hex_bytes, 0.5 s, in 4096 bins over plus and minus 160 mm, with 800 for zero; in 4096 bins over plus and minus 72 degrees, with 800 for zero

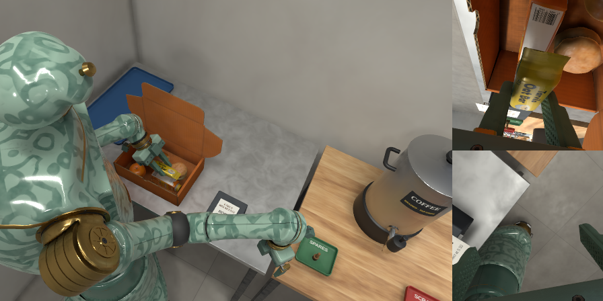R 221 921 297, 0 100 0, 42 0 -91, 110. L -109 1026 626, 57 77 -28, 45 0 89, 33. Base. Camera 1144, 9 81 57, 99 -11 0

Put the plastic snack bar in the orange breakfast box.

80080080080080080000085281185180F7FC802B73800800800
